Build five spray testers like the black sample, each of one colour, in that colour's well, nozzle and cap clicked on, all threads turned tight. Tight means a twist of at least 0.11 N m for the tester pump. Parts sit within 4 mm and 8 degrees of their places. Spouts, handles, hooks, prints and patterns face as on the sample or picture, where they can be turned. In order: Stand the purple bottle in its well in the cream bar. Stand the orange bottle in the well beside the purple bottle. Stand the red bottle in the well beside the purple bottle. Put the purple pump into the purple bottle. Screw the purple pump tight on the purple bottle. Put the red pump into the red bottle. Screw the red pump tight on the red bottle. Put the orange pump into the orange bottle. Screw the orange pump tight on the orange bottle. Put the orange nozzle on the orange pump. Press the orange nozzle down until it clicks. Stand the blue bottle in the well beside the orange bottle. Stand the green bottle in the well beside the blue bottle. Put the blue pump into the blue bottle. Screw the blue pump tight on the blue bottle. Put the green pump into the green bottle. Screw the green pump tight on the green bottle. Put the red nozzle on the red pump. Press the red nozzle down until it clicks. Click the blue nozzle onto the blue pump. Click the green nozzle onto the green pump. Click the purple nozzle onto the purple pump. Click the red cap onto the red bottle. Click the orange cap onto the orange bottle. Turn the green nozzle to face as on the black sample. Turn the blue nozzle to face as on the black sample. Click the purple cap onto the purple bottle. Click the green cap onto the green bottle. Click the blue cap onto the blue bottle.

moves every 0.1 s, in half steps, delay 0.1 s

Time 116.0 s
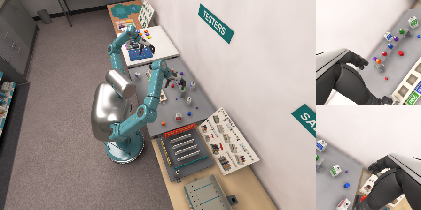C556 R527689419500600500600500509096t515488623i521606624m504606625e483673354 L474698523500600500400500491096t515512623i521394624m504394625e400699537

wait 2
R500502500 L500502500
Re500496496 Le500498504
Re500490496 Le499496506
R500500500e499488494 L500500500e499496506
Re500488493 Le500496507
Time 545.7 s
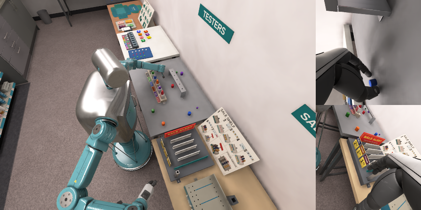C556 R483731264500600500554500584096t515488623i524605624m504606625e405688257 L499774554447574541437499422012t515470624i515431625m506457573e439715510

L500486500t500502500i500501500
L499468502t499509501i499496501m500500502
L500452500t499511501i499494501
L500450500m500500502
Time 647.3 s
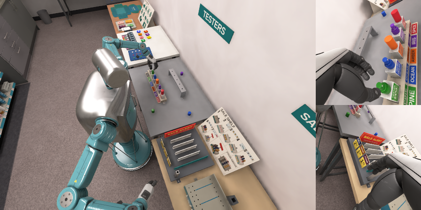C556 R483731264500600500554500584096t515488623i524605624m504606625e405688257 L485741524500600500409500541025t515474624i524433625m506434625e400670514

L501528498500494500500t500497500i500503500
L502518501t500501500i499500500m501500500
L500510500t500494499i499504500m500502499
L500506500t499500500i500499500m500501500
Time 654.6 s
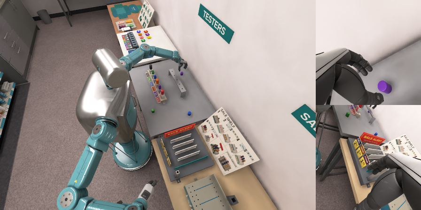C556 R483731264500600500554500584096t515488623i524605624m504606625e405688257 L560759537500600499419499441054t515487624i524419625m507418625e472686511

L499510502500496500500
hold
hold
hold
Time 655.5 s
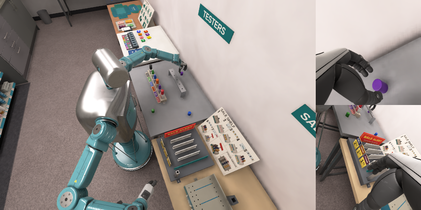C556 R483731264500600500554500584096t515488623i524605624m504606625e405688257 L560765537500600500422500438045t515483624i524423625m506423625e474689509

L500530500t500497500i500505500m500505500
L499524502t500497500i500505500m500505500
L500514500t500497500i500504500m500505500
L500508500t500497500i500504500m500505500
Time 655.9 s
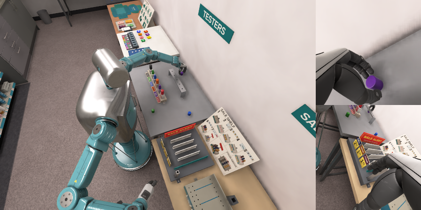C556 R483731264500600500554500584096t515488623i524605624m504606625e405688257 L560770537500600500422500438036t516479624i524429625m506428625e476692507

L500504500t500497500i500504500m500505500
Lt499496500i500504500m500505500
Li500504500m500505500
Lt500496500i500504500m500505500
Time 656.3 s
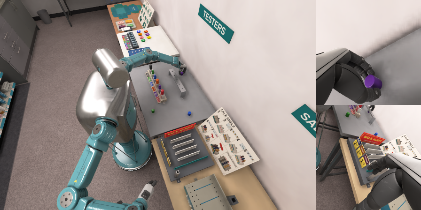C556 R483731264500600500554500584096t515488623i524605624m504606625e405688257 L560771537500600500422500438027t515476624i524433625m506434625e476693507

Lt500496500i500505500m500505500
Lt500501500i500505500m500500499
Li500503500m500499500
Lt501491498i500502499m500504498
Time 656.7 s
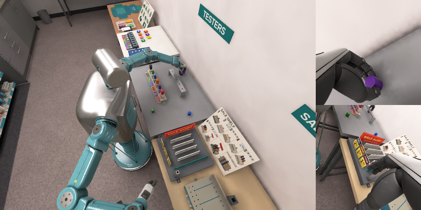C556 R483731264500600500554500584096t515488623i524605624m504606625e405688257 L560771537500600500422500438023t515476625i524438626m506437625e476693507

L500498500t502483496i499504498m500508498
L500480500500508500500t501488498i499502499m500505499
L499458497500516500500t501489497i499505498m499506498
L494434494500524500500t501487497i499507498m499507497
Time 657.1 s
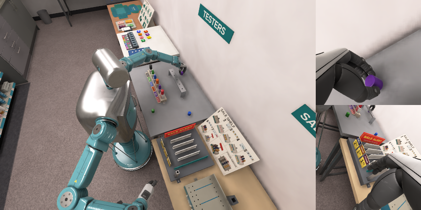C556 R483731264500600500554500584096t515488623i524605624m504606625e405688257 L560768537500600500419501441021t515473624i524437625m507437626e476692508

L490416486500530500500m499508497
L478408475500536500500t501485496i499507498m500508497
L466410460499538502500t501483495i499508497m500509496
L454420445499540502500t501481494i498509497m500509496
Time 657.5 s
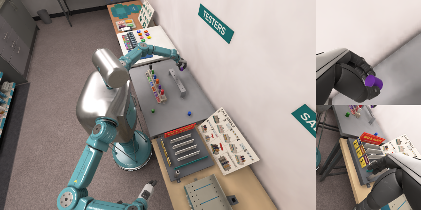C556 R483731264500600500554500584096t515488623i524605624m504606625e405688257 L557751533501600501408501461020t515472624i524437625m506438625e466684515

L444434434499540502500t501480494m500510496
L437452427500540500500
L431466421499540502500
L428478419497540501500
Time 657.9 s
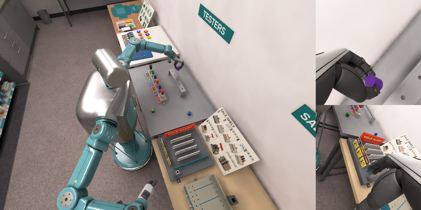C556 R483731264500600500554500584096t515488623i524605624m504606625e405688257 L545738519501600501401501489019t515472624i524438625m506439625e451677521

L426484418497540501500
L426490418499542502500
L424494417499542502500
L423496419497540501500e452494501
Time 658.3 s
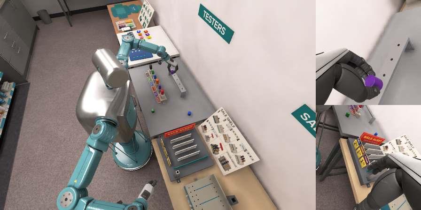C556 R483731264500600500554500584096t515488623i524605624m504606625e405688257 L529734502501600501402501519019t515472624i524438625m507439625e438673523

L423498419497540501500
L424500417499540502500
L425506420498540503500
L434510428498536503500
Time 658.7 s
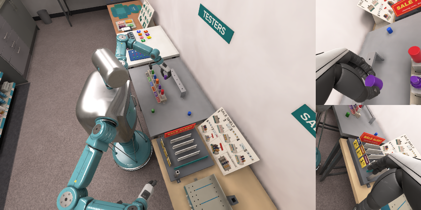C556 R483731264500600500554500584096t515488623i524605624m504606625e405688257 L513734485502600501412501547019t515472624i524438625m507439625e427671522

L443518441499530502500
L462528462499524502500
L483532482497518501500
L495522492
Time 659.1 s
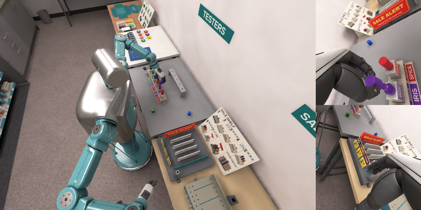C556 R483731264500600500554500584096t515488623i524605624m504606625e405688257 L503737475501600501422500563019t515472624i524438625m507439625e424669522

hold
hold
hold
L499502502501500498500t501477492i499511496m499512494
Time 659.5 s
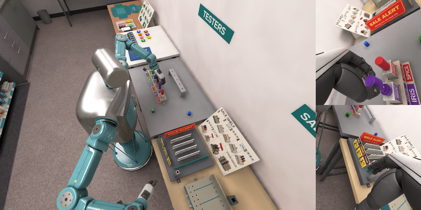C556 R483731264500600500554500584096t515488623i524605624m504606625e405688257 L503740474501600499425501566019t515472624i524438625m507439625e425670522

L498506503502500497500t502471489i498514495m499515493
L498514503t503470488
L499520502t503469488i497515495m499516493
L500524500
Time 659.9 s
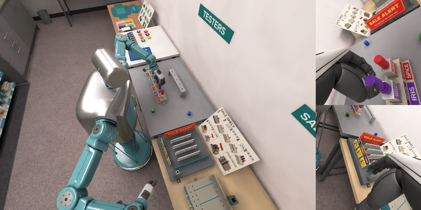C556 R483731264500600500554500584096t515488623i524605624m504606625e405688257 L502742474502600500425502566018t515471624i524438625m506439625e424669522

L500524500
L500518500
L500516500
L500516500
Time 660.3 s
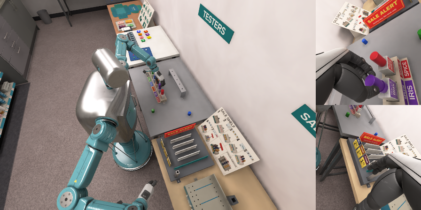C556 R483731264500600500554500584096t515488623i524605624m504606625e405688257 L502746474502600500425502566018t515471624i524438625m505439625e426670522

L500518500
L500520500
L499526502
L499530502
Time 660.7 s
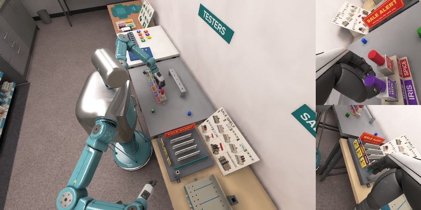C556 R483731264500600500554500584096t515488623i524605624m504606625e405688257 L503748474503600500425502566018t515472624i524438625m505440625e427670522

L499534502
hold
hold
L498522503
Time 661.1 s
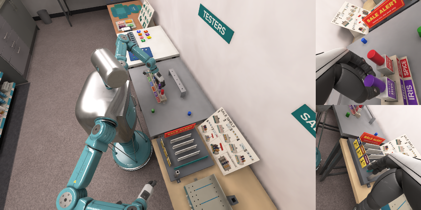C556 R483731264500600500554500584096t515488623i524605624m504606625e405688257 L503749474504600500425503566018t515473624i524440624m505441624e428670522

L498512503
L499504502
L499498502
hold
